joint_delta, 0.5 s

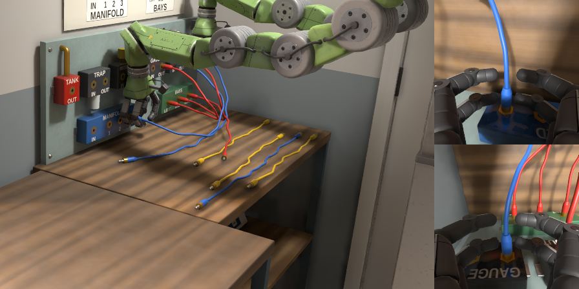R joints 8 65 21 18 49 -133 -47, 703 -284 176, -1 0 -100, 4 100 0, 21, tips 18 -19 130, 18 18 130, -18 18 131, -18 -19 131. L joints -7 58 16 17 46 -107 -49, 705 72 54, 2 -20 -98, -1 98 -20, 21, tips 19 19 130, 18 -18 130, -18 -18 130, -18 19 130. Torso joints 699. Base. Camera -218 1524 589, 40 -86 -32, -89 -45 9

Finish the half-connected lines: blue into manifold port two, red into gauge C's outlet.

R498440629471553425539501t500500500i500501500m500501500r500499500 L501436591508525450530501t500501500i500499500m500499500r500501500 B500500500
